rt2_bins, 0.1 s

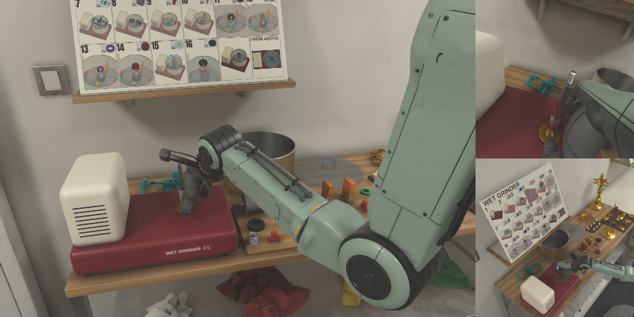R 598 -191 95, 32 15 -93, 51 -86 3, 29, tips 22 23 129, 22 90 130, 8 52 88, -13 48 79. Base. Camera 115 381 562, 45 -78 -43, -87 -49 -3

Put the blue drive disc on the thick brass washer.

0 116 121 128 129 128 125 195 127 128 128 128 128 128 128 128 128 128 128 128 128 128 128
